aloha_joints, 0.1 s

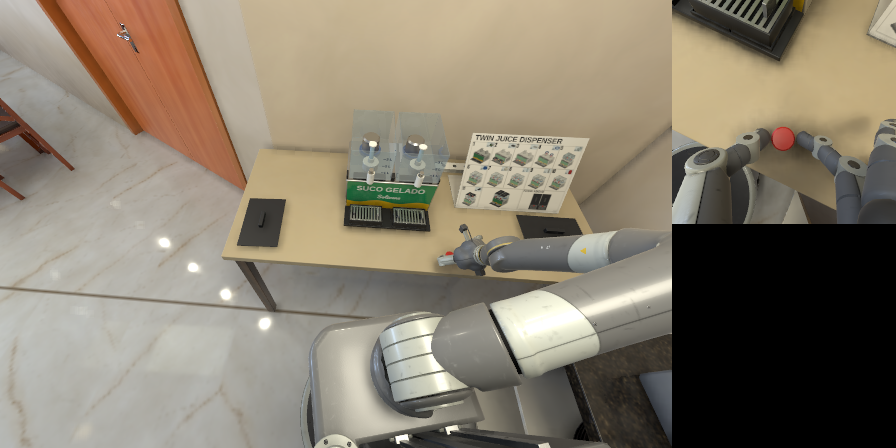R joints 89 60 34 121 33 -4 -23, 418 -337 31, 47 4 -88, 17 -98 4, 35, tips 0 -31 175, 30 122 159, 0 27 178, -30 125 157. Torso joints 823. Base. Camera 11 146 921, 56 -8 -82, -15 -99 0
[1.557, 1.041, 0.599, 2.118, 0.573, -0.068, -0.405, 0.23, 0.000, -0.031, 0.175, 0.030, 0.122, 0.159, 0.000, 0.027, 0.178, -0.030, 0.125, 0.157, 0.823, 0.000, 0.000, 0.000]

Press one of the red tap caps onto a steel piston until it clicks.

[1.557, 1.041, 0.599, 2.118, 0.573, -0.068, -0.405, 0.19, 0.000, -0.028, 0.175, 0.030, 0.125, 0.156, 0.000, 0.023, 0.178, -0.030, 0.125, 0.157, 0.823, 0.000, 0.000, 0.000]
